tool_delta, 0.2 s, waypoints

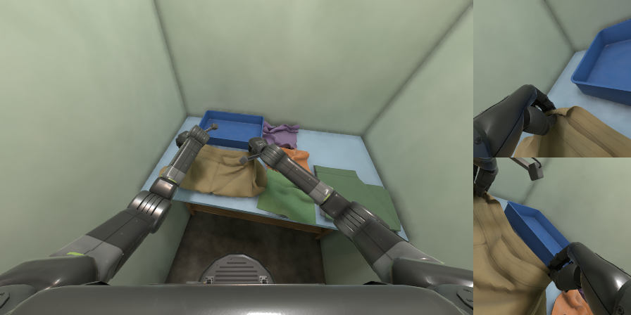R 74 574 508, -8 95 31, -24 -32 92, 0, tips 11 51 120, 21 52 124, 4 58 127, -12 50 122, -28 51 109. L -239 591 564, -14 98 13, 70 19 -69, 0, tips 13 -44 122, 19 -58 125, 3 -56 124, -13 -52 122, -27 -54 109. Base. Head 0 50. Camera 666, 0 77 64, 100 0 0

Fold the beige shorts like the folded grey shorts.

R500510468493500500500t508521489i498485493m501488493r500500500l500500500 L501495463512502509500t506476487i501519492m501508497r500499500l500500500 B500500500 E500500
